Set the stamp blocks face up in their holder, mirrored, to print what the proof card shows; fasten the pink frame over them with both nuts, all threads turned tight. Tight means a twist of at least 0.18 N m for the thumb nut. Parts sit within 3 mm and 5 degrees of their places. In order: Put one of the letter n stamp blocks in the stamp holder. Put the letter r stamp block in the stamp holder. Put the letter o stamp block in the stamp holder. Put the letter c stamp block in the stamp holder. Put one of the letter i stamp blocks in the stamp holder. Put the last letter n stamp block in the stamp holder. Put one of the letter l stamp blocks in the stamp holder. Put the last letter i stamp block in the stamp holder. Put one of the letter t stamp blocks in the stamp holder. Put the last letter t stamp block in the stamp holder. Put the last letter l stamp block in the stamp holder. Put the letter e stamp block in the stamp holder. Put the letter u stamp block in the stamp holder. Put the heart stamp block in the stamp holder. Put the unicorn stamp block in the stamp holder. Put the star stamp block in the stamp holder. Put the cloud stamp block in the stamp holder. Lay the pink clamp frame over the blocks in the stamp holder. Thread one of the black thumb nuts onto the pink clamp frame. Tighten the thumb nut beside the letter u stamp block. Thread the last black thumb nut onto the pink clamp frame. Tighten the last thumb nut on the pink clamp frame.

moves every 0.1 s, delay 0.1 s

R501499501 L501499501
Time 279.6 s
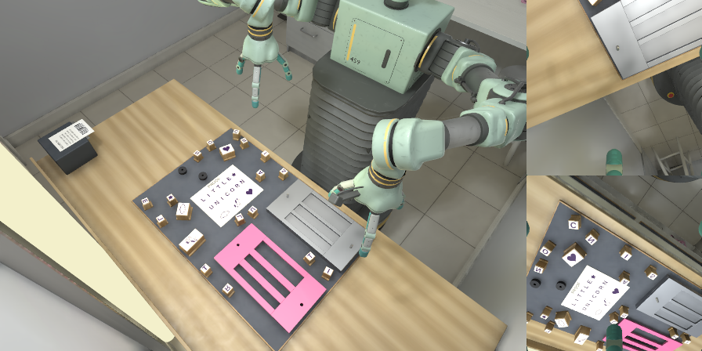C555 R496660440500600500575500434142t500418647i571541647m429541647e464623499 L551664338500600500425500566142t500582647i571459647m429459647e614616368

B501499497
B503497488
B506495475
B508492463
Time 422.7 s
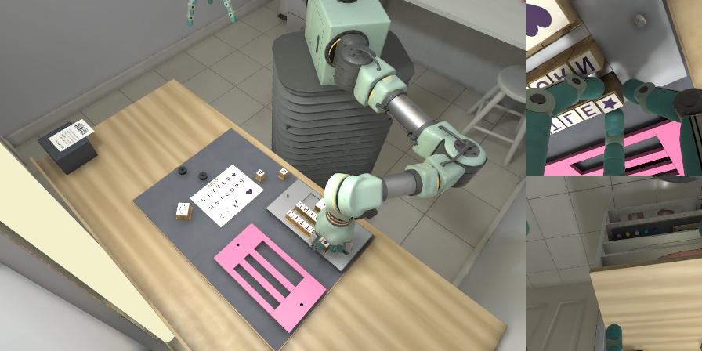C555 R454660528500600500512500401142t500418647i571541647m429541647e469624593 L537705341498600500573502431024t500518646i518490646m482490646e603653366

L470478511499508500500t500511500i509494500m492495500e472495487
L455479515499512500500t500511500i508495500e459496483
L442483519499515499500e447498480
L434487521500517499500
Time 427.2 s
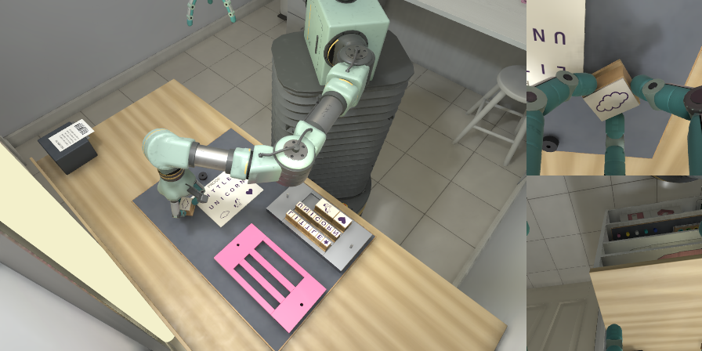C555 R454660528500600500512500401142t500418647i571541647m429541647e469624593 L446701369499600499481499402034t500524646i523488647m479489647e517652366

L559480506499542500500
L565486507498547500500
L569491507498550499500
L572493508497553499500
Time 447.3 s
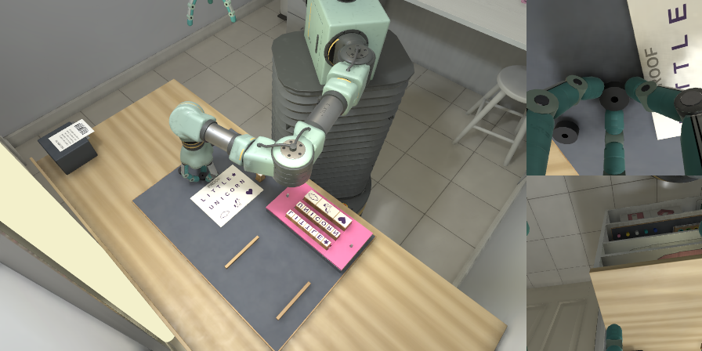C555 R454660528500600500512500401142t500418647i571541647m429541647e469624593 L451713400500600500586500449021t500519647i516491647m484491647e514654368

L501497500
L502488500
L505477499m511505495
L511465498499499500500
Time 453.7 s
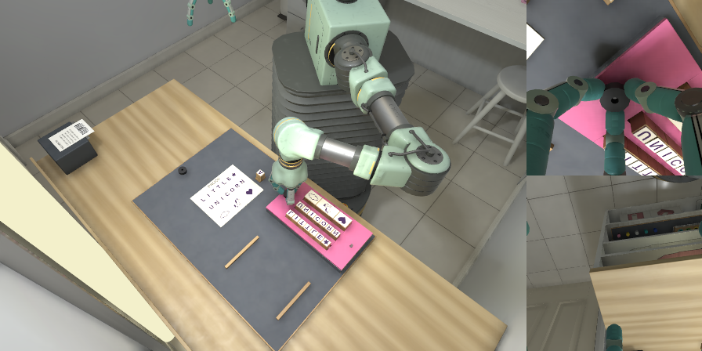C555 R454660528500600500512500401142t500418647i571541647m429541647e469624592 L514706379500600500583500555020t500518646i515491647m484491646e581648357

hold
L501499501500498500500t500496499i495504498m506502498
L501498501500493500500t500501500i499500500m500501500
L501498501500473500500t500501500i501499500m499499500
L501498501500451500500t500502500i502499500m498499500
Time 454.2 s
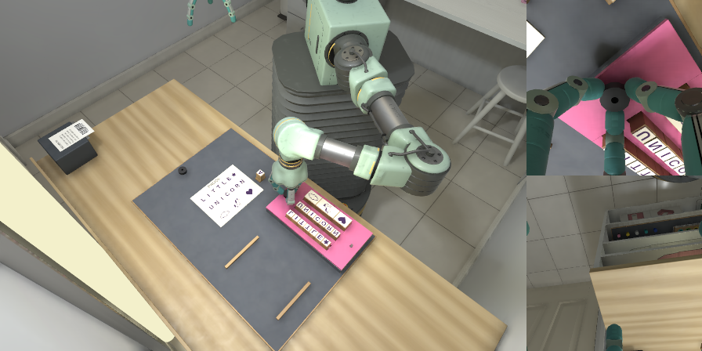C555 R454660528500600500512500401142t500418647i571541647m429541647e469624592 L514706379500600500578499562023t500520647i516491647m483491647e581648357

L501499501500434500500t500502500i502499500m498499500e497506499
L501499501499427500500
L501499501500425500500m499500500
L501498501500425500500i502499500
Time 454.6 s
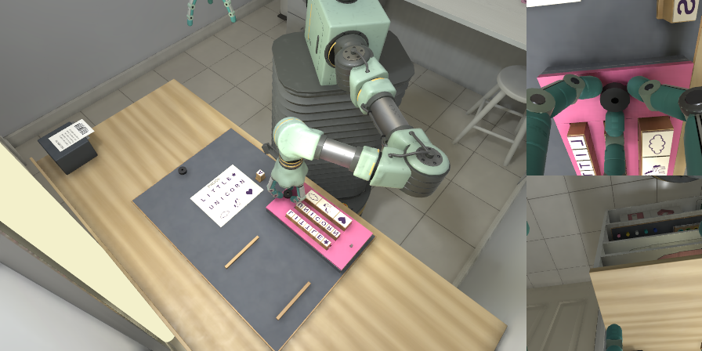C555 R454660528500600500512500401142t500418647i571541647m429541647e469624592 L514706379500600500513500599027t500522647i518490647m481490647e581649357

L501498501500425500500m500499500
L501498501500425500500e498504499
L501499501500424500500t500501500
L501499501500424500500i500500499
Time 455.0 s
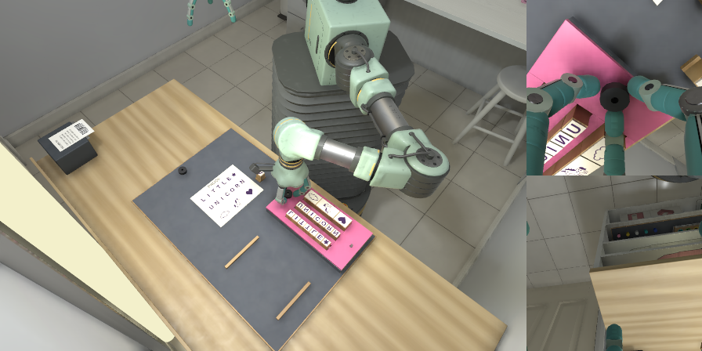C555 R454660528500600500512500401142t500418647i571541647m429541647e469624593 L514706379500600501434500575028t500522647i520489647m481489647e581650357

L501499501500424500500m499500500e497505499
L501498501499424500500
L501498501499424500500
L501498501500424500500
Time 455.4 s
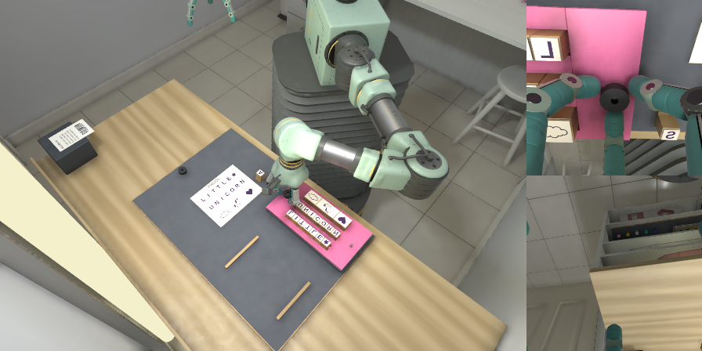C555 R454660528500600500512500401142t500418647i571541647m429541647e469624593 L514706379500600500400500500029t500523647i519489646m480489647e581651357

L501499501500425500500e497505499
L501499501500425500500
L500499501500424500500
L501498501500424500500
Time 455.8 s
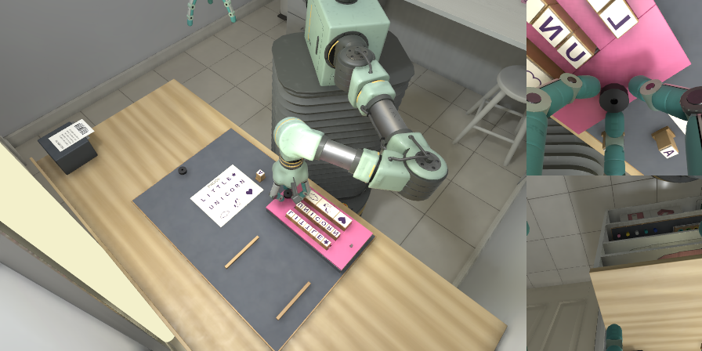C555 R454660528500600500512500401142t500418647i571541647m429541647e469624592 L514706379500600500434500425029t500523647i519489646m480489647e581653357

L500498501500424500500
Re498500499 L501498501500424500500e497505499
L501499501500424500500
L501498501500424500500
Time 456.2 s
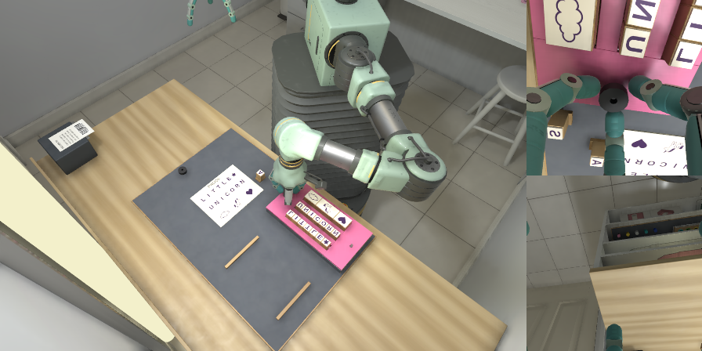C555 R454660528500600500512500401142t500418647i571541647m429541647e469624592 L514706379500600500514500401029t500523647i519489646m480489647e580654357

L501499501500425500500
L501499501500425500500
L501499501500425500500e497504500
L501500501500427500500t500496500i497502500m504502500
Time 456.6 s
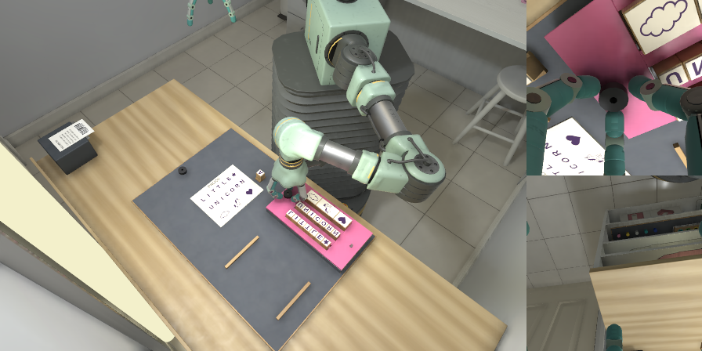C555 R454660528500600500512500401142t500418647i571541647m429541647e469624592 L514706379500600500583500445029t500523647i519489646m480489647e580654357

L501501501500442500500t500495500i496502500m505502500
L500501501500460500500t500495500m505502500
L500500501500481500500t500495500i496502500m501500500
L501500501500498500500t500497499i497501499m503502498
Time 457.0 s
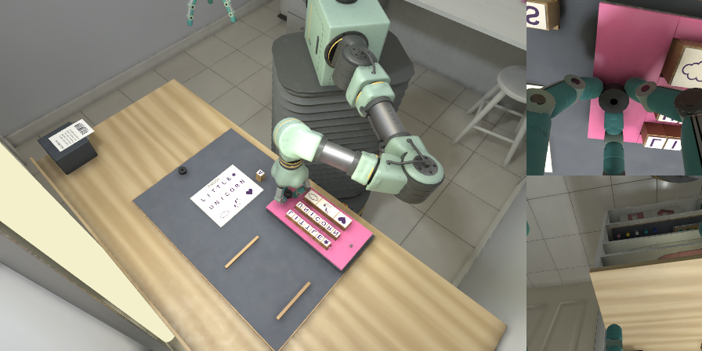C555 R454660528500600500512500401142t500418647i571541647m429541647e469624592 L514706379500600500600500496022t500519647i517490647m484490647e580655357

L501499501500524500500t500494497i493504497m507505496
L501499501500547500500t500491495i490506494m511508494
Re499499499 L501499501500564500500i490507494e499499500
L501499501500571500500m511505495
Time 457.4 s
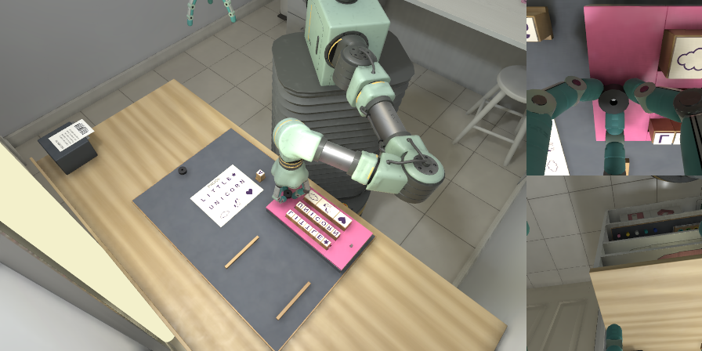C555 R454660528500600500512500401142t500418647i571541647m429541647e469624592 L514707379501600500591500458020t500517646i515490646m484492646e580655357

L501498501500573501500
L501498501500574501500
L501498501500574500500m512505495
L501498501500574500500e497497499
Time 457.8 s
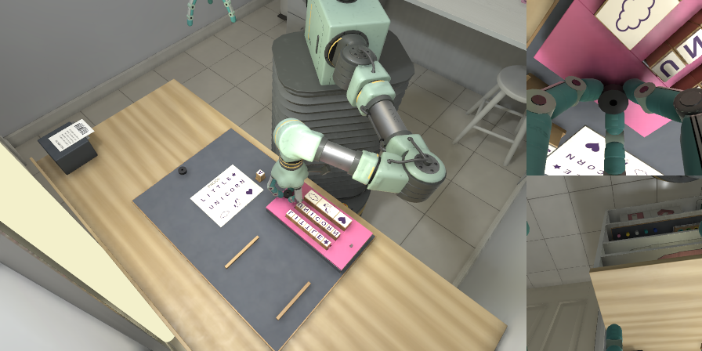C555 R454660528500600500512500401142t500418647i571541647m429541647e469624593 L514707379500600500530500405020t500517646i515490646m484491646e581653357

L501498501500574500500
L501498501500574500500
L501498501499574501500
L501498501499574501500i492508495m512505494e498498499
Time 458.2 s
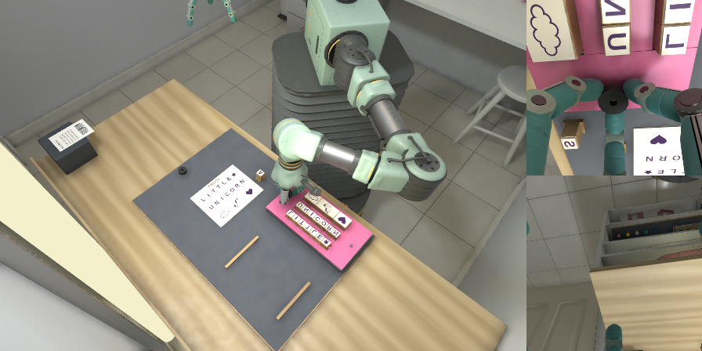C555 R454660528500600500512500401142t500418647i571541647m429541647e469624593 L514707379500600500450500413020t500517646i515490646m484491647e580652357

L501498501500574500500
L501498501500574500500
L501498500500574500500
L501498500500574500500e499497499
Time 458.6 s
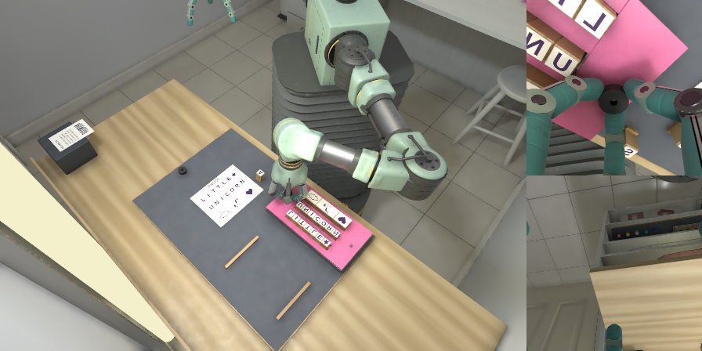C555 R454660528500600500512500401142t500418647i571541647m429541647e469624592 L514707379500600501402500479020t500517646i516491646m484491646e581651357

L501498500500574500500
L501498500499574501500
L501498500500574501500e497498500
L500498500500574501500m512504495
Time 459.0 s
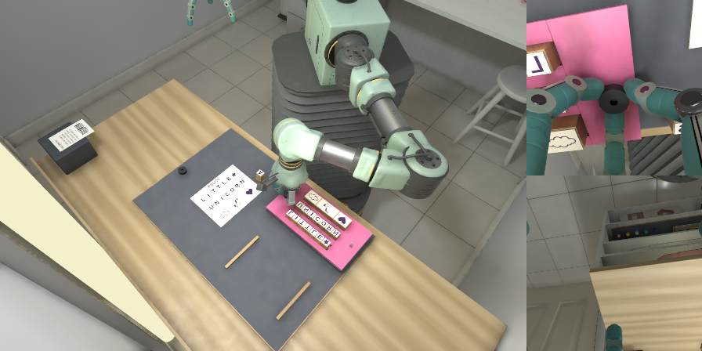C555 R454660528500600500512500401142t500418647i571541647m429541647e469624592 L514707379500600500419500558020t500518646i516491646m484492646e581650357

L500498500500574500500
L500498500500574500500
L500498501499574501500e498500499
L500498501500574501500
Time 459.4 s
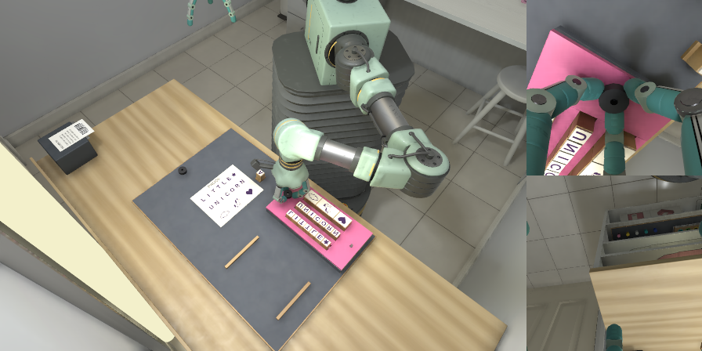C555 R454660528500600500512500401142t500418647i571541647m429541647e469624592 L514707379501600500488500599020t500518646i516491646m485491646e581649357

L500498501500574501500
L500498501500574500500
L500498501500574500500
L500498501500570500500
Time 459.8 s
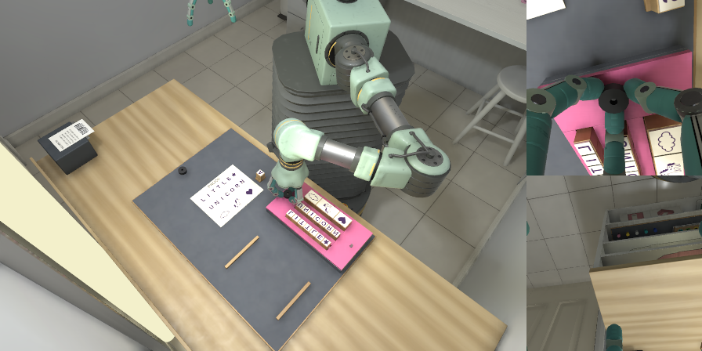C555 R454660528500600500512500401142t500418647i571541647m429541647e469624593 L514707379500600500565500576020t500518646i516491646m485492646e581648357

L500498501500551500500
L500498501500529500500
hold
hold
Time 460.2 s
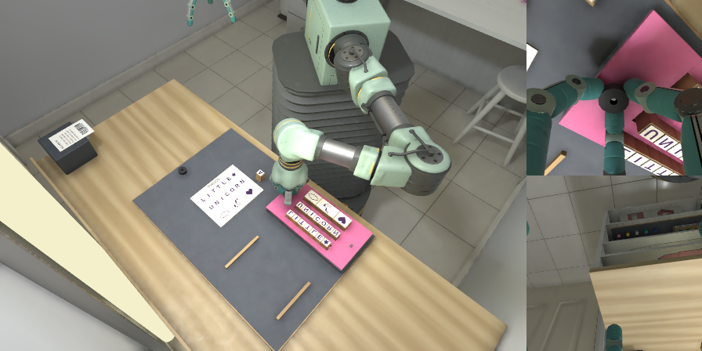C555 R454660528500600500512500401142t500418647i571541647m429541647e469624593 L514707379501600500592499540020t500518646i516491646m485492646e580647357

hold
hold
L501498502500498501500t500496499i495504498m506501498
L501497502500492501500t500499500i499500500m501500500
L501496502500472501500t500501500i501499500m499499500e497505500
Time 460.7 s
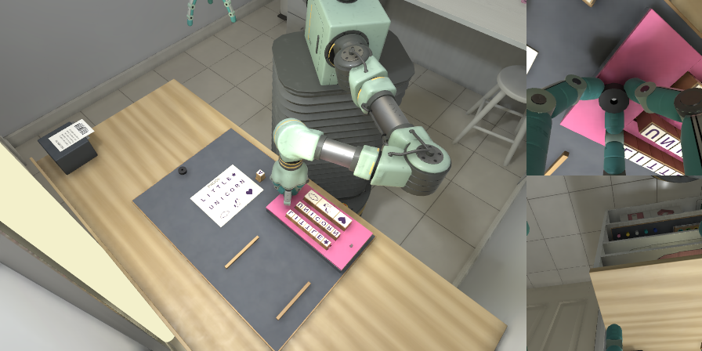C555 R454660528500600500512500401142t500418647i571541647m429541647e469624593 L514707379500600500591500541021t500519647i517491646m484491647e581647358

L500495502500450500500t500503500i502499500m498499500e496506499
L500495502500432500500t500502499i502499499m498499499e496506499
L501496501500425500500e497505499
L502498501500422500500e499506499
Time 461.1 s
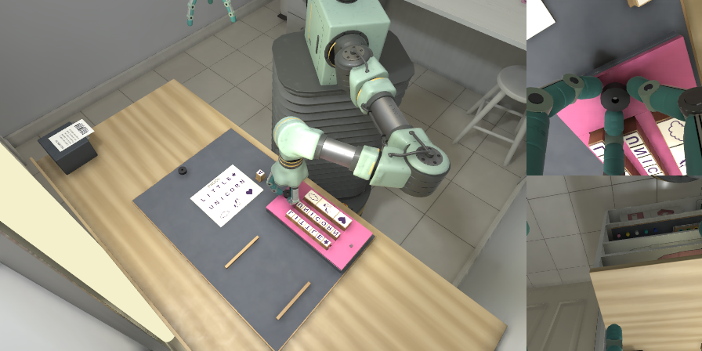C555 R454660528500600500512500401142t500418647i571541647m429541647e469624593 L513706379500600500549500587026t500521646i519490646m482489646e580649357

L502499501500422500500
L501499501500422500500m499500500
L501499501500422500500t500501500
L500498501500422500500i500500501
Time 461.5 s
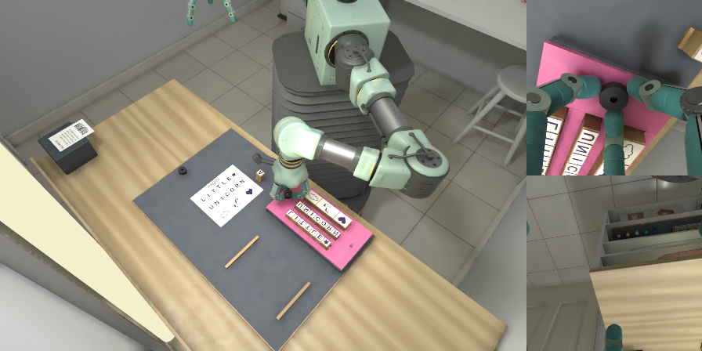C555 R454660528500600500512500401142t500418647i571541647m429541647e469624593 L514706379500600500464500593027t500521646i519489646m481489646e581650357

L501498501500422500500i500499501
L501498501500422500500e498506498
L501499501500422500500
L501499501500422500500
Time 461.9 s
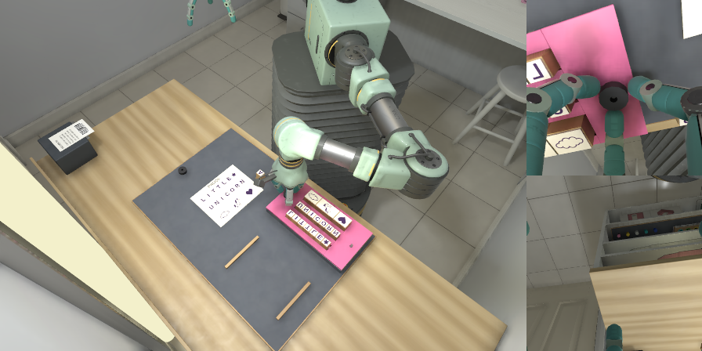C555 R454660528500600500512500401142t500418647i571541647m429541647e469624593 L514706379500600500405500531028t500522646i519489647m481489646e581651357

L501499501500422500500
L501498501500422500500
L501498501500422500500
L501498501500422500500e497505499
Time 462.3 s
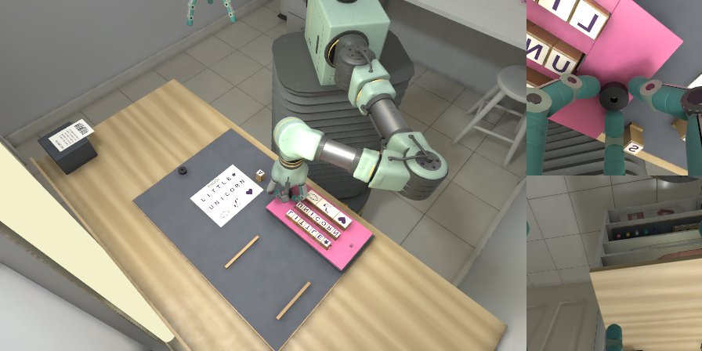C555 R454660528500600500512500401142t500418647i571541647m429541647e469624592 L514706379500600500415500447028t500522646i519488647m481489646e581652357

L501499501500422500500
L501499501500422500500
L500498501500422500500
L501498501500422500500
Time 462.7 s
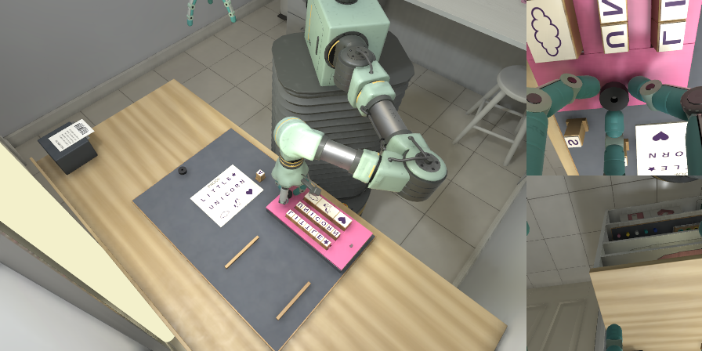C555 R454660528500600500512500401142t500418647i571541647m429541647e469624592 L514706379500600500487500401028t500522646i519488647m481489646e581653357

Re498500499 L501498501500421500500e496505499
L501499501500421500500
L500499501500422500500
L501500501500422500500
